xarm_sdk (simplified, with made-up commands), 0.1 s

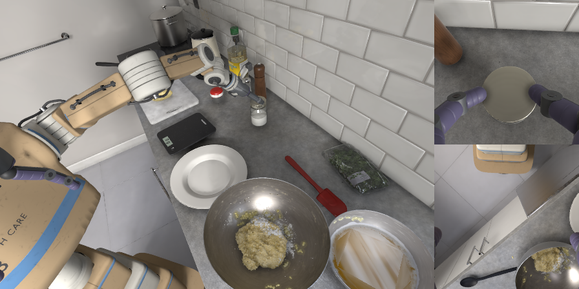R 282 34 368, 0 0 -100, 0 100 0, 126, tips 0 -74 146, 0 74 147. L 449 715 120, 41 50 -76, 78 -63 0, 42, tips 0 30 145, 0 -28 145. Camera 640 -10 649, -35 62 -70, 93 32 -17
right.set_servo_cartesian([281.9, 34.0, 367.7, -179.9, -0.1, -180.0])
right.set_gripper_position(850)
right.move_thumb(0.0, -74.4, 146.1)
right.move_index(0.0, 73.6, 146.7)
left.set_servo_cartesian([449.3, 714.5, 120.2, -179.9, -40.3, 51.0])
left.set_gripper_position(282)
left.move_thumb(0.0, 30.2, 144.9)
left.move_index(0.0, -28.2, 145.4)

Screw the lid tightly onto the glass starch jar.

right.set_servo_cartesian([282.2, 34.3, 367.6, -179.8, -0.1, -180.0])
left.set_servo_cartesian([447.6, 716.5, 114.2, -180.0, -39.7, 37.6])
left.set_gripper_position(182)
left.move_thumb(0.0, 6.0, 136.8)
left.move_index(0.0, 5.9, 131.1)
